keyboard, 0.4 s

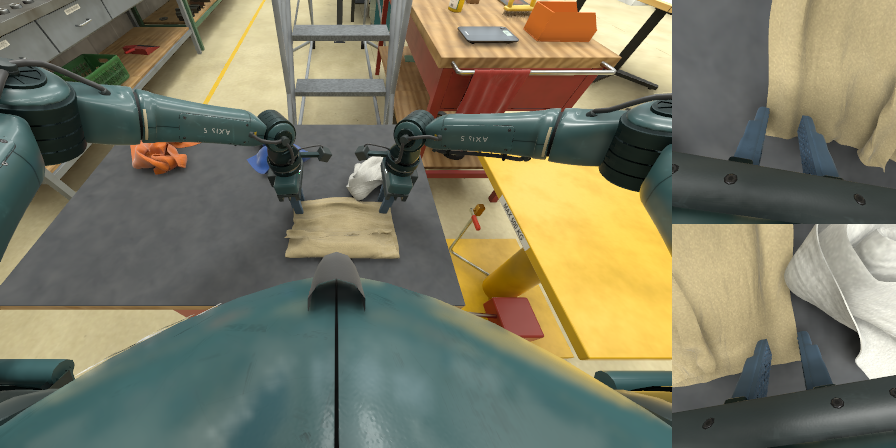R 120 485 412, -13 99 0, 1 0 100, 28. L -93 486 412, 10 100 1, 0 1 -100, 31. Base. Head 0 54. Camera 1300, 0 81 58, 100 0 0

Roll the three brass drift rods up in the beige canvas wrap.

L> x1
